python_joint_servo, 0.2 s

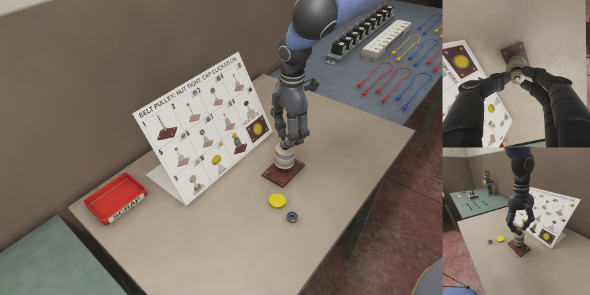R joints 139 44 -126 128 -71 27 17, 593 -245 142, 1 0 -100, -88 48 -1, 18, tips 0 -21 176, 15 19 178, -15 19 178. Torso joints 540. Base. Camera 276 385 743, 49 -55 -67, -78 -62 -7
arm.servo_j([2.428, 0.768, -2.191, 2.236, -1.231, 0.464, 0.288])
arm.gripper.move(0.018)
arm.move_thumb(0.000, -0.021, 0.176)
arm.move_index(0.015, 0.019, 0.178)
arm.move_middle(-0.015, 0.019, 0.178)
torso.move(0.540)
base.move(0.000, 0.000, 0.000)

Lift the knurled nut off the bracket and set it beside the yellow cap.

arm.servo_j([2.444, 0.761, -2.211, 2.238, -1.211, 0.470, -0.130])
arm.gripper.move(0.003)
arm.move_thumb(0.000, 0.001, 0.166)
arm.move_index(0.015, 0.003, 0.172)
arm.move_middle(-0.015, 0.001, 0.171)
